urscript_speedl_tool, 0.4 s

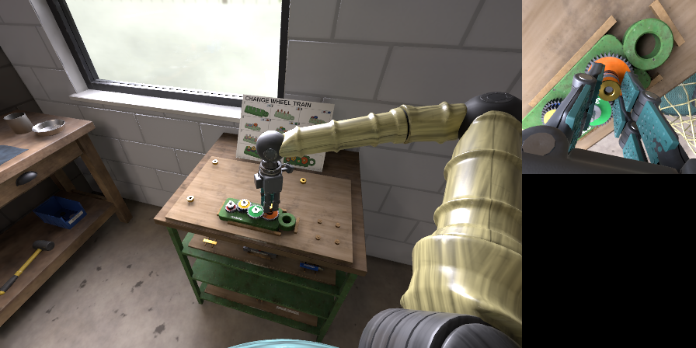R 29 582 539, 0 100 0, 25 0 -97, 22. Base. Head -29 40. Camera 674, 0 64 77, 100 0 0

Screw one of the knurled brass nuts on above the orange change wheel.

speedl(in_tool([-0.001, 0.000, 0.000, 0.00, 0.00, 0.12]), a=5)
rq_move(255)
set_base([0.000, 0.000, 0.000])
set_head([0.00, 0.00])
